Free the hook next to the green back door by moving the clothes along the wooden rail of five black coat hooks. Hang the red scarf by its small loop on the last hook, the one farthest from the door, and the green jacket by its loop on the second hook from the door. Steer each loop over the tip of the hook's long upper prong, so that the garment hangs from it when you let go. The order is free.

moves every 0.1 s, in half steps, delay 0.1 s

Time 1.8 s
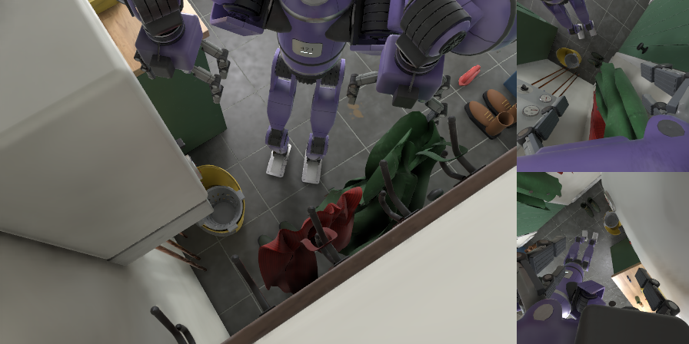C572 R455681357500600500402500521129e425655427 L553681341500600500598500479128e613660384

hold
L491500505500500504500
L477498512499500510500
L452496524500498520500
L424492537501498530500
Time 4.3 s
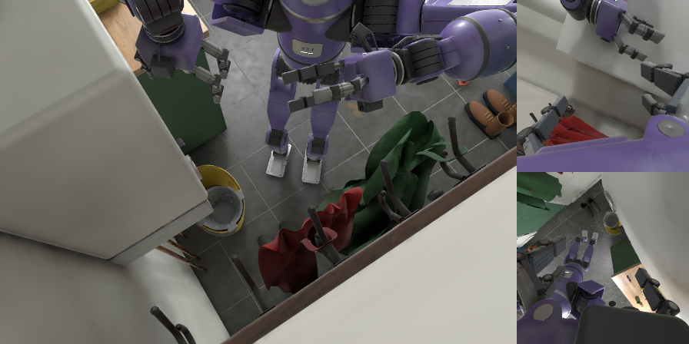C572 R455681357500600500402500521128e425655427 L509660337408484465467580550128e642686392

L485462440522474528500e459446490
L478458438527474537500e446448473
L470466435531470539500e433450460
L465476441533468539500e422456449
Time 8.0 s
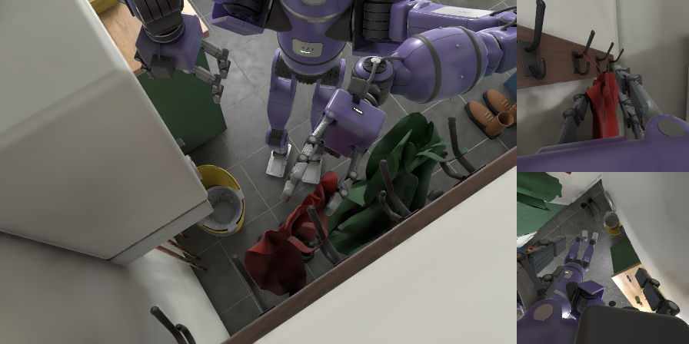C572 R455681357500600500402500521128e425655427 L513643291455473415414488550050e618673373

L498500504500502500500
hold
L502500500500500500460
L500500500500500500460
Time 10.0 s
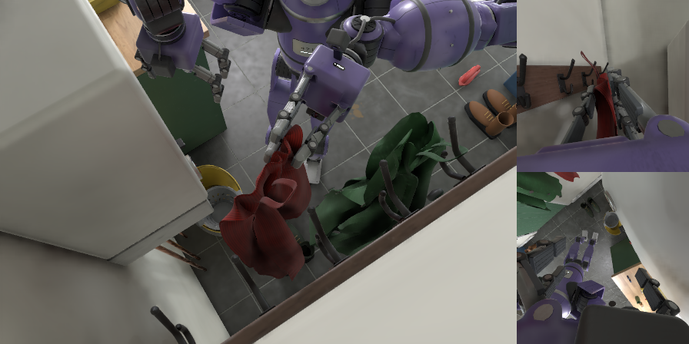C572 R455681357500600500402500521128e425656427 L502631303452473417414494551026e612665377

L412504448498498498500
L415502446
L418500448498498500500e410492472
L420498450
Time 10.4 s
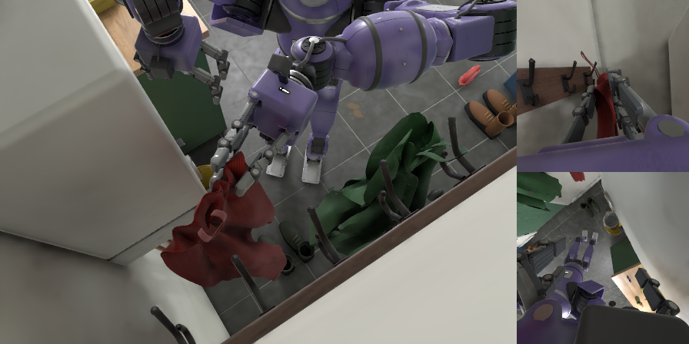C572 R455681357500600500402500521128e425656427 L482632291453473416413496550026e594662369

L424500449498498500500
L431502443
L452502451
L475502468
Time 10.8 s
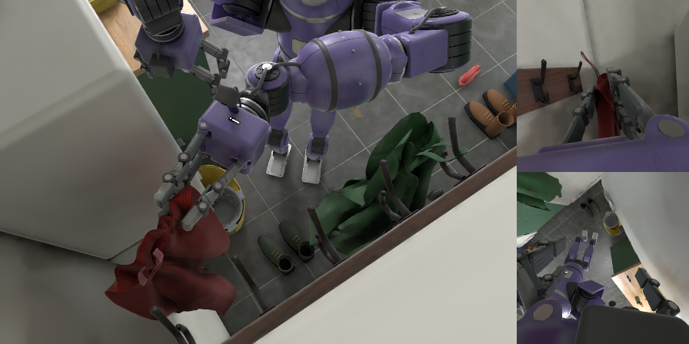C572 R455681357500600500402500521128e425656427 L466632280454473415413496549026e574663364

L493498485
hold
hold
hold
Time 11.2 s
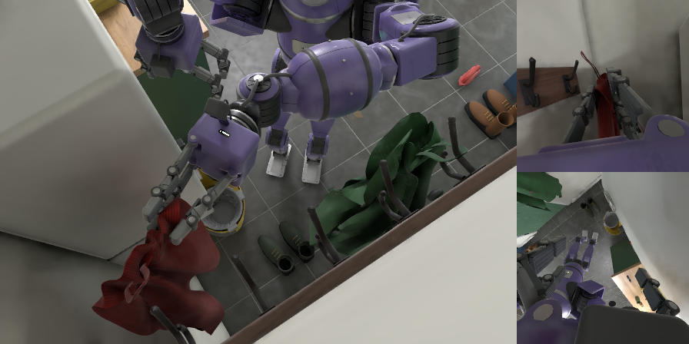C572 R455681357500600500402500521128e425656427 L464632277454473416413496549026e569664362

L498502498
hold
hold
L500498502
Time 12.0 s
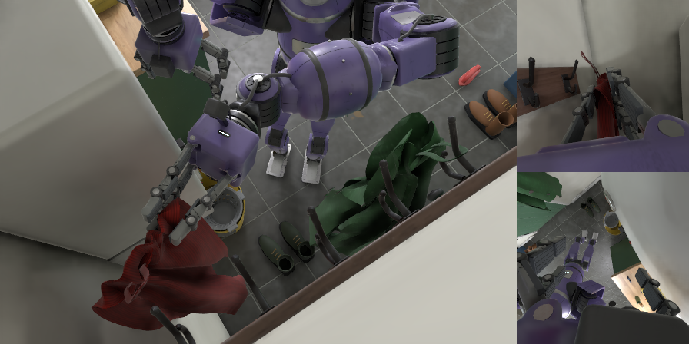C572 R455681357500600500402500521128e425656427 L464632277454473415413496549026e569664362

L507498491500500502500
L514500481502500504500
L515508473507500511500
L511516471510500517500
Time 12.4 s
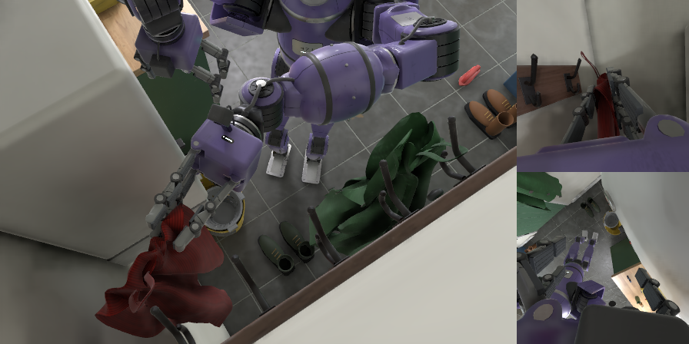C572 R455681357500600500402500521128e425656427 L466632274455473415413493549026e569665361

L507526472510500519500
L506532476508500517500
L510530481
L511522485498500500500
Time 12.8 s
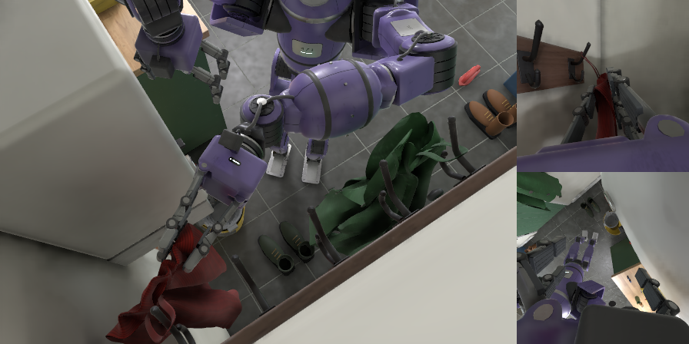C572 R455681357500600500402500521128e425656427 L467639268458475413415479548026e569670357

L511518487495500493500
L513518485493498489500
L511514489493500489500
L507506493495500491500
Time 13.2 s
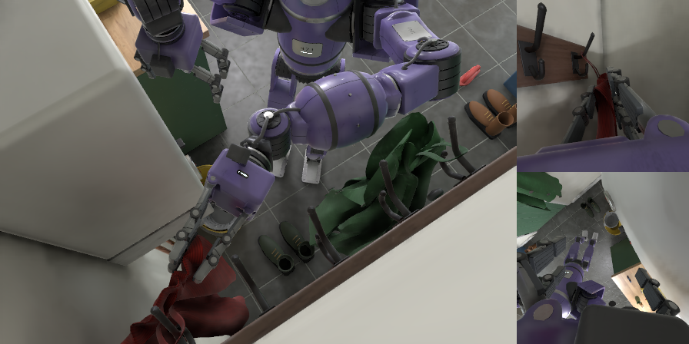C572 R455681357500600500402500521128e425656427 L470643265457474414413486548026e571672355

L502502498497500494500
hold
hold
hold
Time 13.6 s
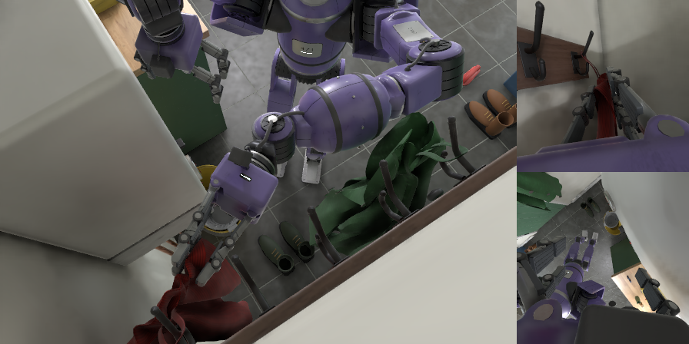C572 R455681357500600500402500521128e425656427 L471643264455474414413490548026e573672355

hold
hold
hold
L502496502
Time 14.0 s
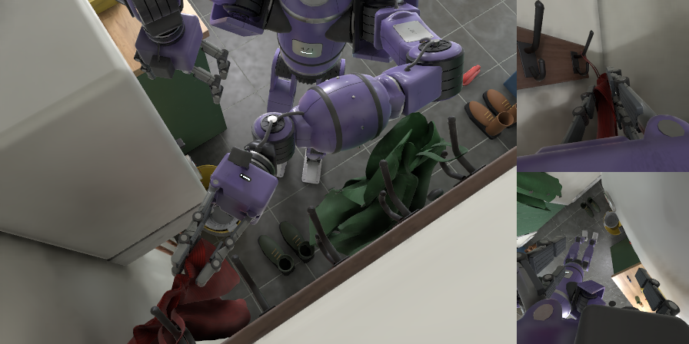C572 R455681357500600500402500521128e425656427 L471644264455474414413490548026e573672355

hold
hold
hold
L500500498500500500540
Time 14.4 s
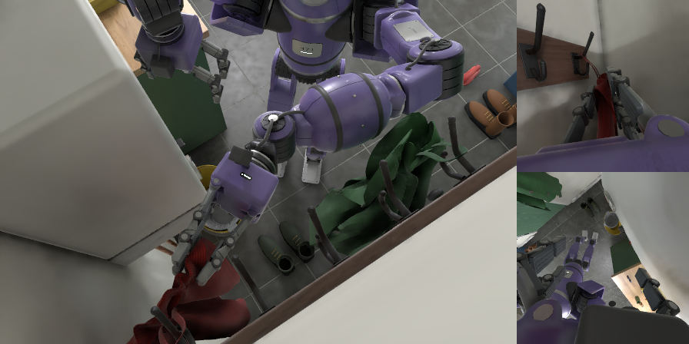C572 R455681357500600500402500521128e425656427 L471643264455474414413490548026e573672355

L500500498500500500540
L500500498500500502540
L500500500500500502540
L500500500498500500540
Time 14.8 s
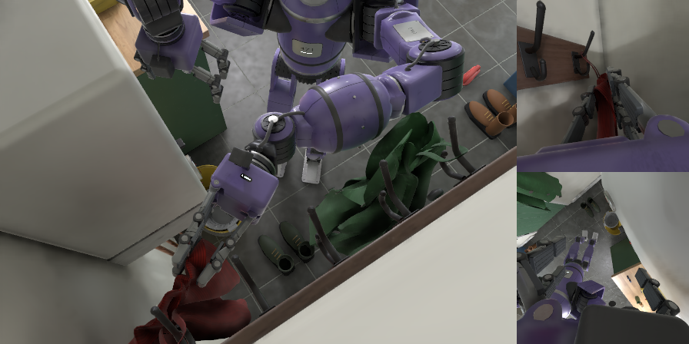C572 R455681357500600500402500521128e425656427 L471643264456474414413489548030e573672355

L500500500498500500534
L500502500500500500500
hold
hold
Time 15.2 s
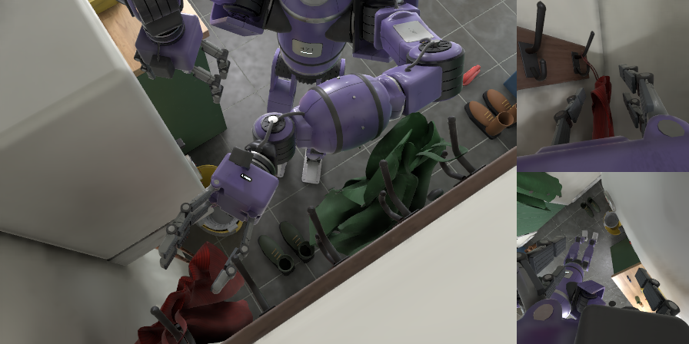C572 R455681357500600500402500521128e425656427 L471643264456473414413489548069e573672355

hold
L505502512500500500540e509490509
L511506529500500500540
L521510554500498500540
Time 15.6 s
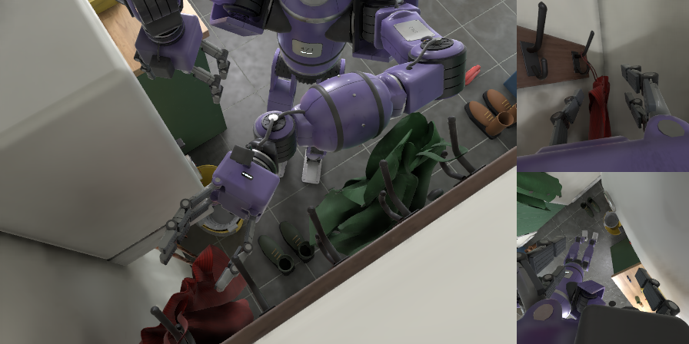C572 R455681357500600500402500521128e425656427 L472644266456473414413489548084e574672355

L529518573500496498535
L536512586498488496500
L540508588499480494500
L540504586499474492500
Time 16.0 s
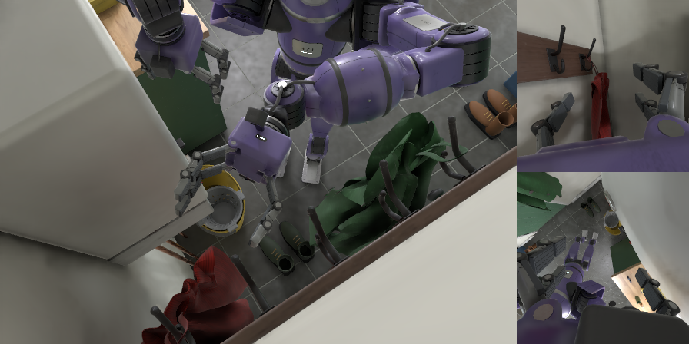C572 R455681357500600500402500521128e425656427 L479647283461473412410492543114e583668360

L545500582499470490500e506456547
L557498576499468490500e509456551
L570496569499470494500
L581500556500474496500
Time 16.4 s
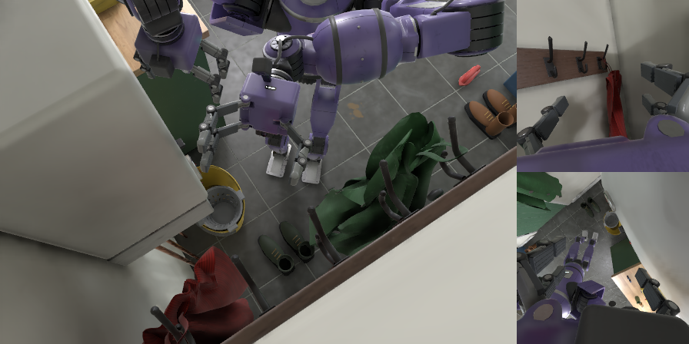C572 R455681357500600500402500521128e425655427 L490647301478474406403499523128e587659370

L588494548500478498500e547502516
L590496542500480500500e551510511
L591498538502480500500e551514509
L591496540500480500500e551516509
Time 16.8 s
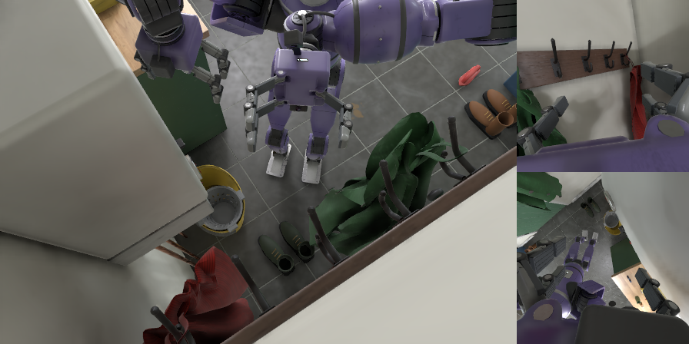C572 R455681357500600500402500521128e425656427 L509647311493474404400500508128e596659374

L591496540500480500500
L591496540500480500500
L591496540500480502500
L589496538502482502500
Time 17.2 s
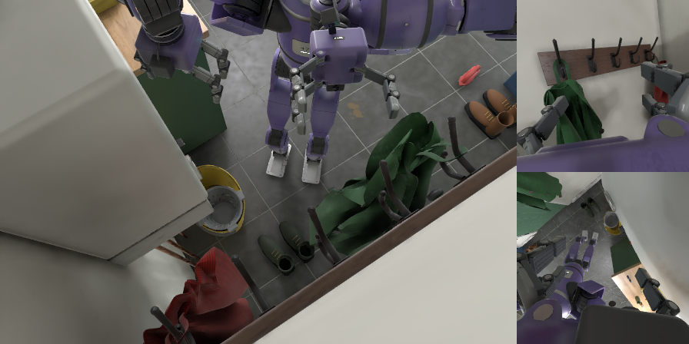C572 R455681357500600500402500521128e425656427 L529646321506473404400500494128e609662378

L581496536502482500500
L562498526500486500500
L539498516500490500500
L517498508
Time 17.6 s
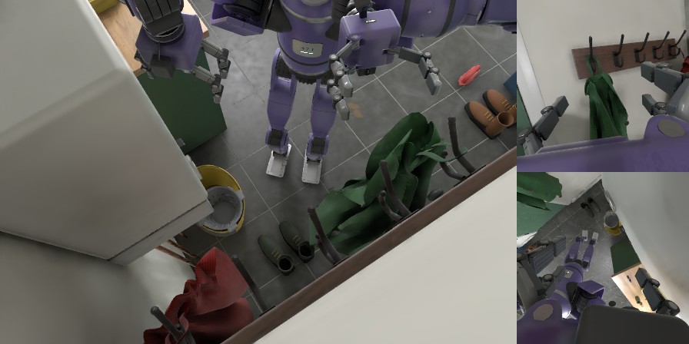C572 R455681357500600500402500521128e425656427 L545645328516474405401500483128e619665384

hold
hold
hold
L505498484500498502500
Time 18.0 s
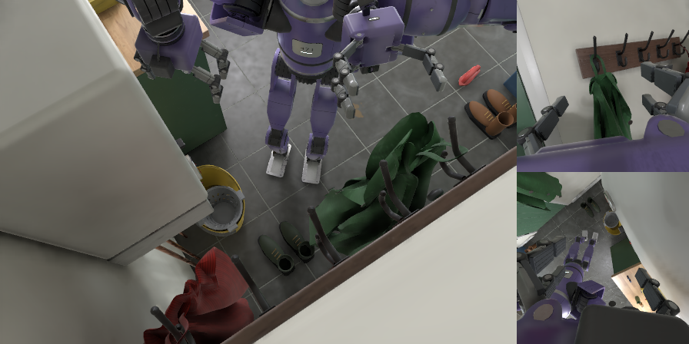C572 R455681357500600500402500521128e425656427 L546645328518474405402500482128e620665384

L509494465500496500500e500502498
L516490437500494500500
L520484417500492500484
L520486415500494500500
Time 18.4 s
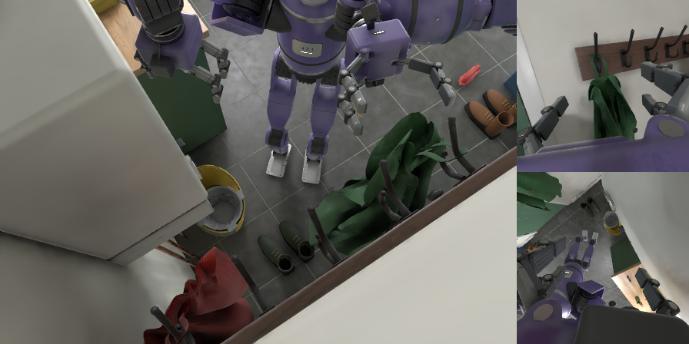C572 R455681357500600500402500521128e425656427 L549643318522474406403500478128e619666383

L519486429500496500500
L515488449
L509490467
L504494482
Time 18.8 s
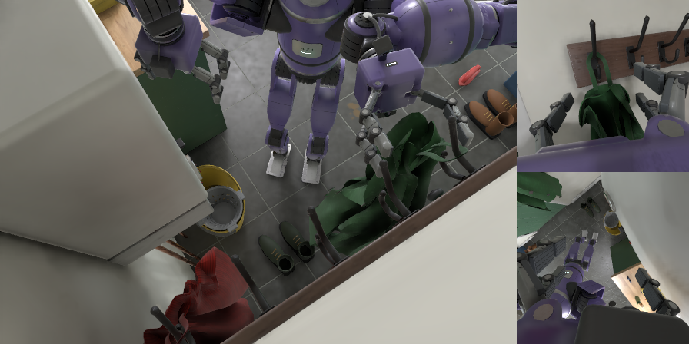C572 R455681357500600500402500521128e425656427 L553640303525475406403500475112e619668379

hold
hold
L500500500500500500460
L500500502500500500460
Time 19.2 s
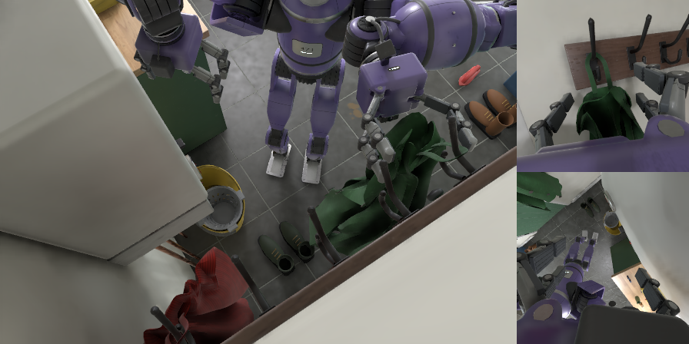C572 R455681357500600500402500521128e425656427 L553640302524474406403500475112e619669379

L500500502500500500460
L500500500500500500460
L500500500500500500460
L502498500500500500460
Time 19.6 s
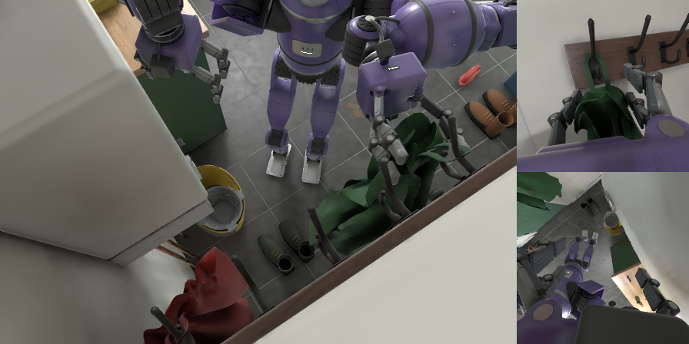C572 R455681357500600500402500521128e425656427 L553640302524475406403500475078e619669379

L502498500498500500490
L502498500498500500490
L500498500500500500490
hold
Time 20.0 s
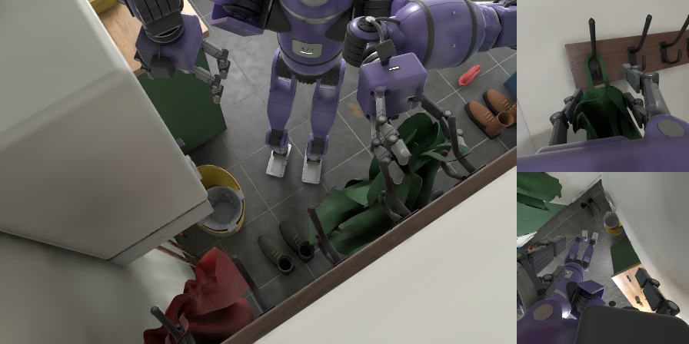C572 R455681357500600500402500521128e425656427 L553640302524474407403500475077e619669379

hold
hold
hold
hold
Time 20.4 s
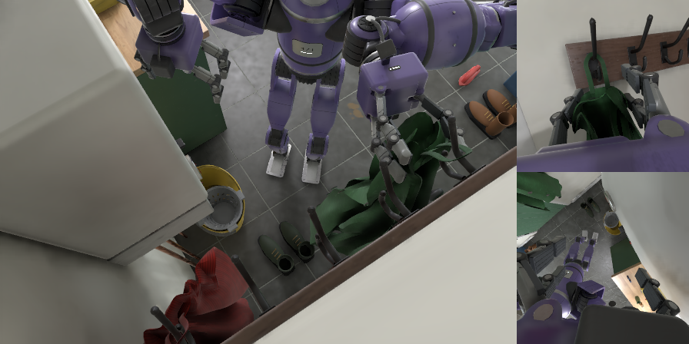C572 R455681357500600500402500521128e425656427 L553640302525475406403499475077e619669379

L496496504504500500500e495490508
L491494507510500505500
L487488515517500510500
L484482521521500514500
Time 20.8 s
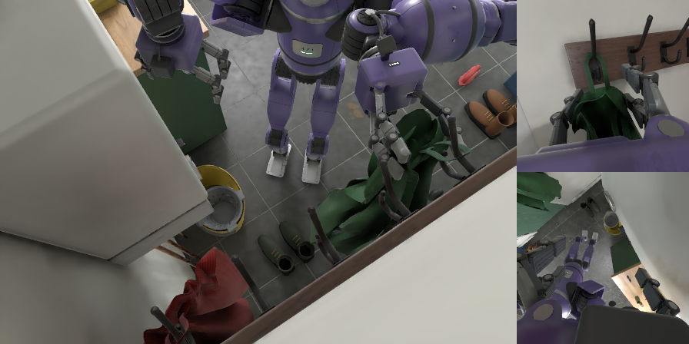C572 R455681357500600500402500521128e425656427 L552639303525481405403498475077e618667380

L484474525519500514500
L484464525515500511500
L483450527
L479442534
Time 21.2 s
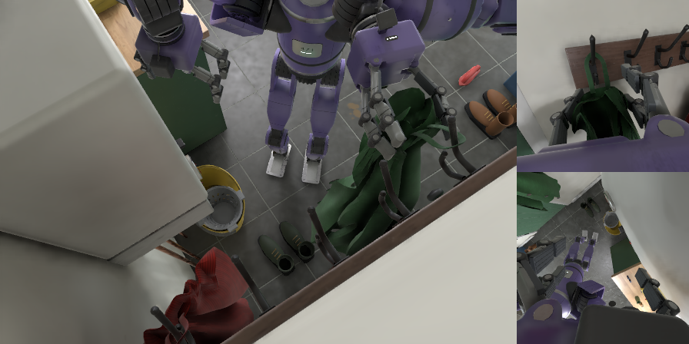C572 R455681357500600500402500521128e425656427 L548633308527495404404493474076e612662381

L466444545496500500500
L449454550e456466516
L429474526496500498500e441468507
L416490494e427476489
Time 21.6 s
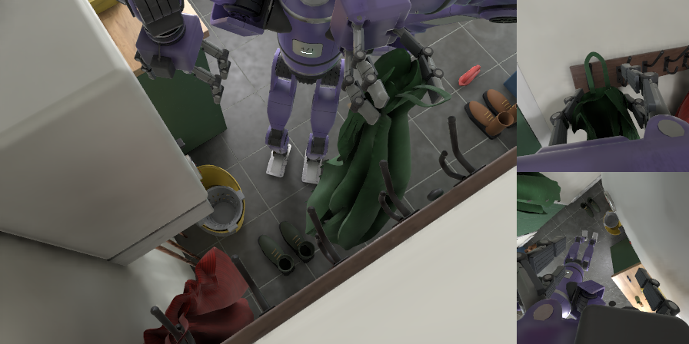C572 R455681357500600500402500521128e425656427 L539623317526495404404493474076e604655384

L417504460e424488477
L427504445e432494478
L450504451
L475500472
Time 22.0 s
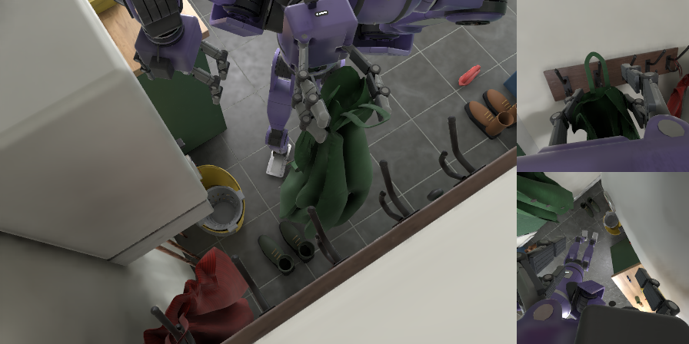C572 R455681357500600500402500521128e425656427 L522624309527494404404493473076e587652380

L495498489
L502496500
hold
hold
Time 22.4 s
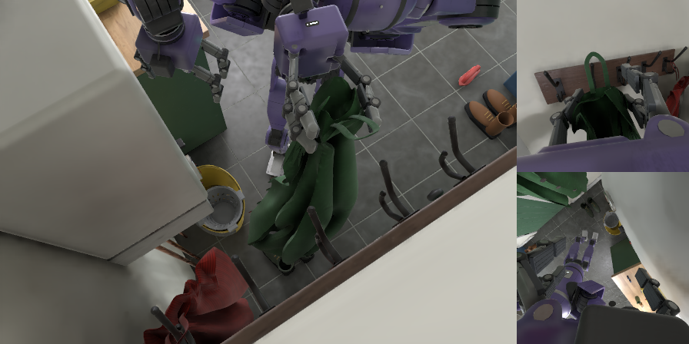C572 R455681357500600500402500521128e425656427 L520623306526494404404493474076e583652378

hold
L500498502
hold
L501496506
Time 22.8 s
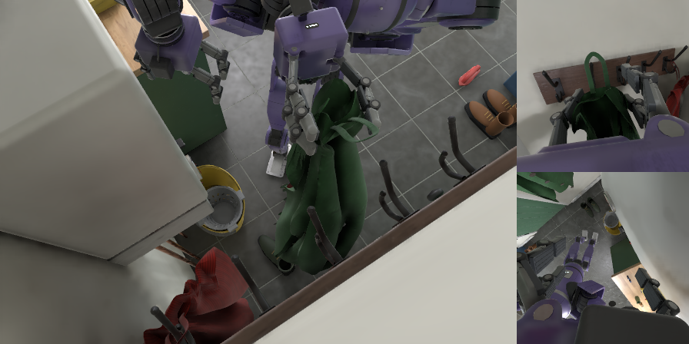C572 R455681357500600500402500521128e425656427 L520624306526494404404493474076e584652378

L500498504
hold
hold
hold
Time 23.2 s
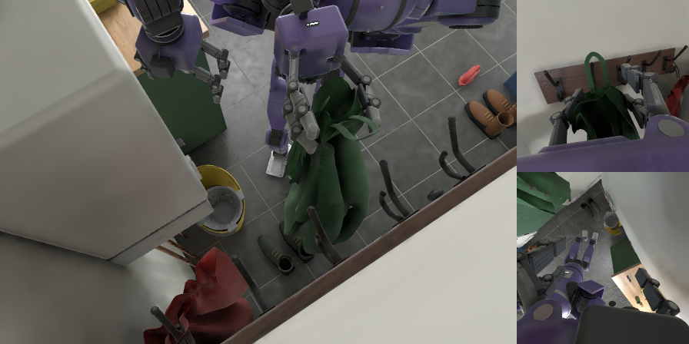C572 R455681357500600500402500521128e425656427 L520624306526494404404493474076e584652378

L509498491
L516502479
L525512468
L528520462
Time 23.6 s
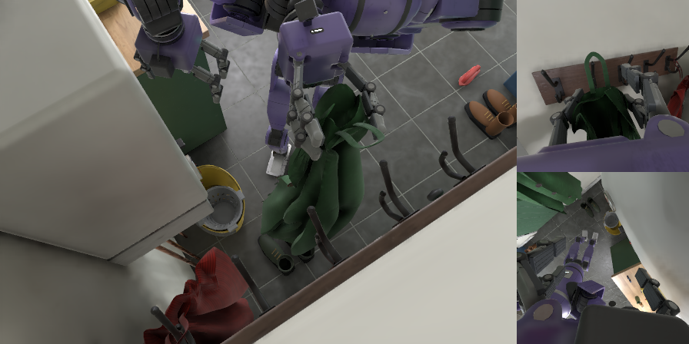C572 R455681357500600500402500521128e425656427 L522625303526494404404493474076e585653378

L525528464
L521534472
L516532479
L511528485
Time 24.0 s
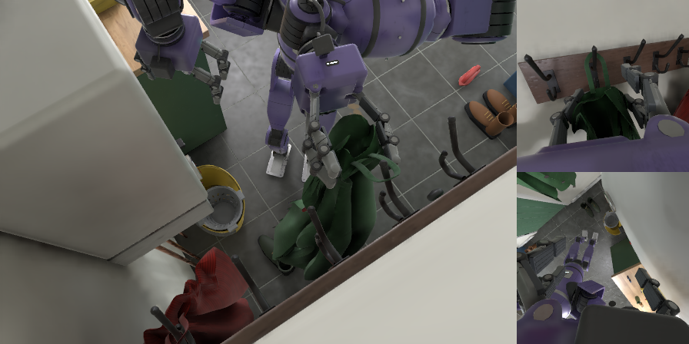C572 R455681357500600500402500521128e425656427 L528632295526493404404493474076e590657374

L509522487498500498500
L509520487494500495500
L509514489492500495500
L507508491493500493500
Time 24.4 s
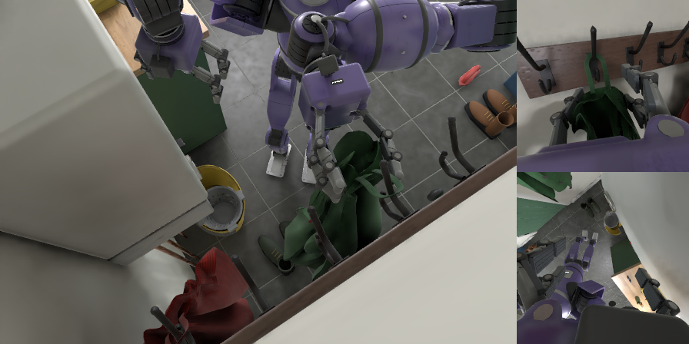C572 R455681357500600500402500521128e425656427 L530638292526491404404494474076e593660372

L502500496494500495500
L498498502496500498500
hold
hold
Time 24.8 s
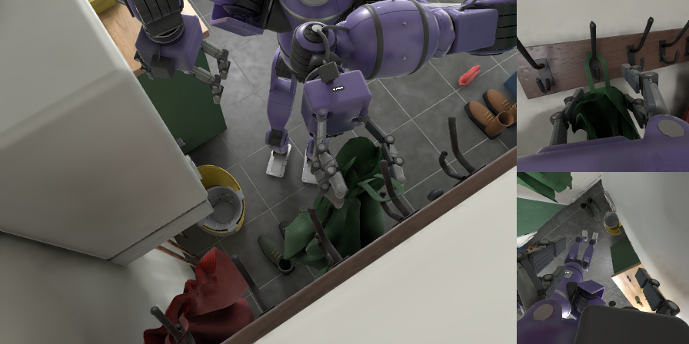C572 R455681357500600500402500521128e425656427 L530639291526487404403496474076e595661371

hold
hold
L500496500
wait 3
L502498502500500500533
hold
hold
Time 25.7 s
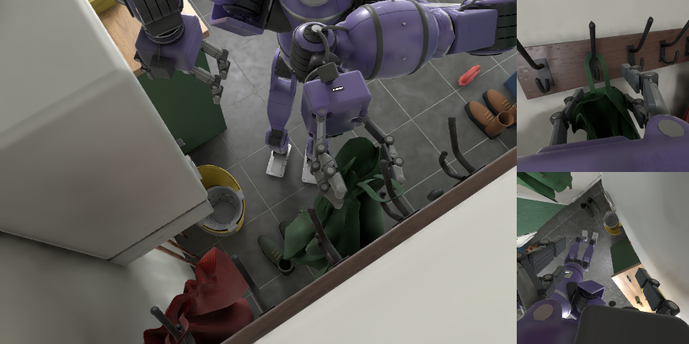C572 R455681357500600500402500521128e425656427 L530639291526488404403496474076e595661371

hold
hold
hold
L498504498500500500500
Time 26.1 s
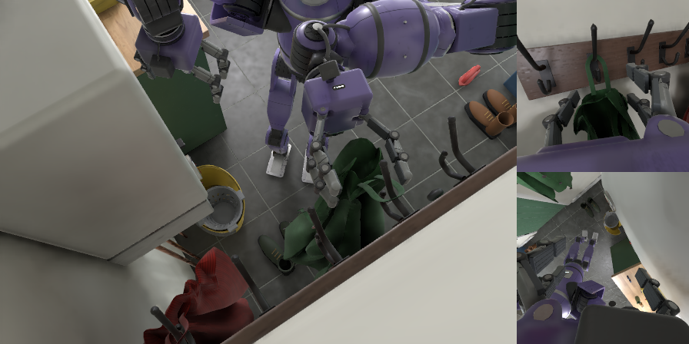C572 R455681357500600500402500521128e425656427 L530638291526487404403496474100e595661371

hold
L500502504500500500516
L496500518e501492510
L491502537
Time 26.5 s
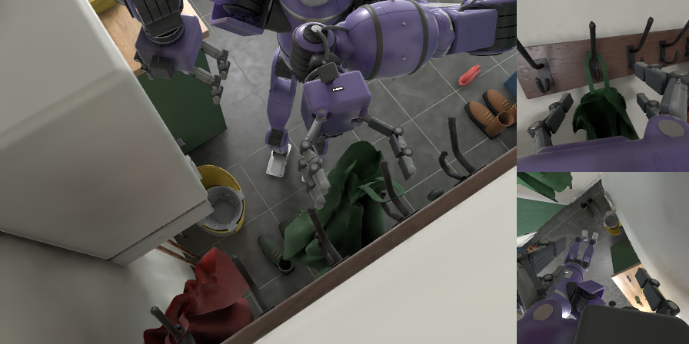C572 R455681357500600500402500521128e425656427 L530639291526487404403496474119e595661371

L485506559
L481508573500502500500
L483508579500506500500
L485510579500510500500
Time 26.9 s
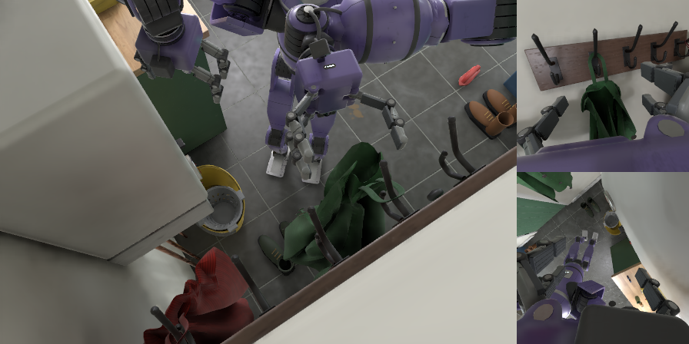C572 R455681357500600500402500521128e425656427 L527640303525487404403496476128e595658374

L489508575500512500500e520488526
L492506562502512500500
L494504542502508500500
L496504522502504500500
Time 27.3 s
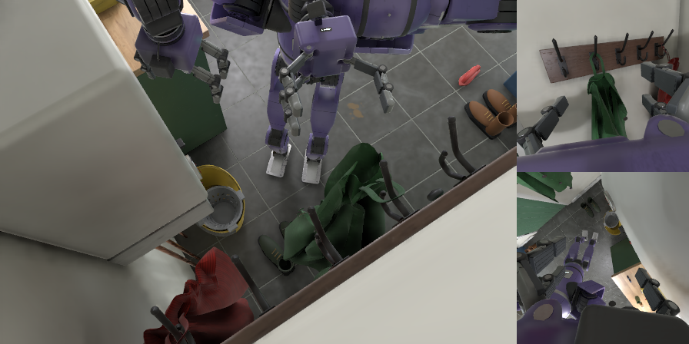C572 R455681357500600500402500521128e425655427 L524642319516487402401496484128e599656379

hold
hold
hold
hold
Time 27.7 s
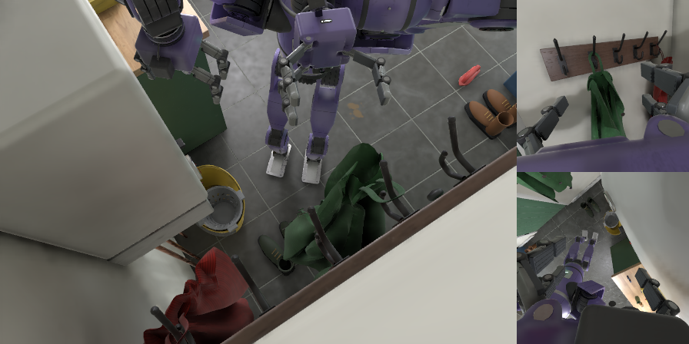C572 R455681357500600500402500521128e425656427 L524642322514487402401496486128e599656380

hold
hold
hold
hold
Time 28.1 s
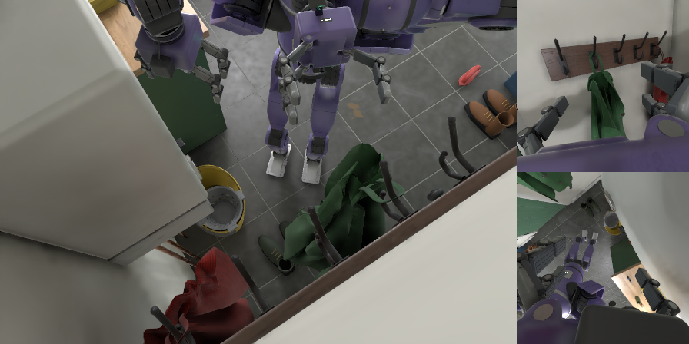C572 R455681357500600500402500521128e425655427 L524642322514487402401496486128e599656380

hold
hold
hold
hold
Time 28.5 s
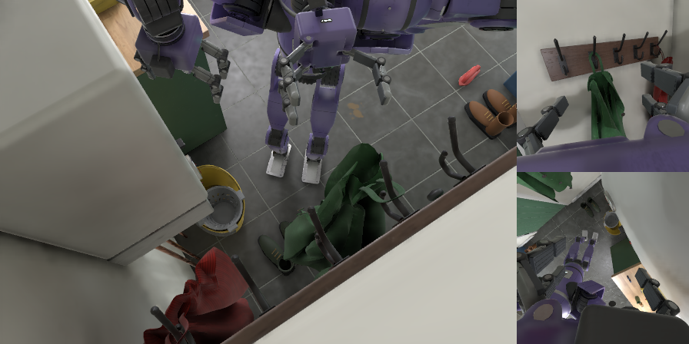C572 R455681357500600500402500521128e425655427 L524642322514487402401496486128e599656380

hold
hold
hold
hold
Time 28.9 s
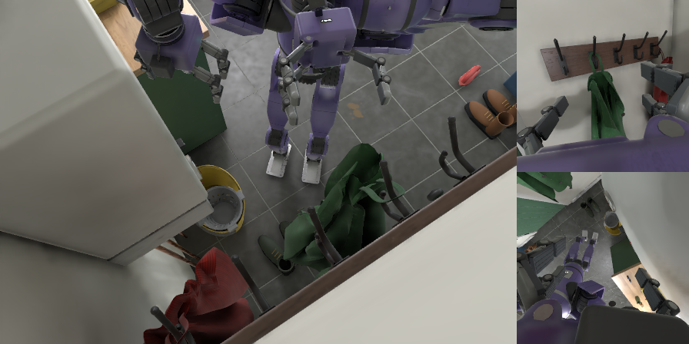C572 R455681357500600500402500521128e425655427 L524642322514487402401496486128e599656380

done
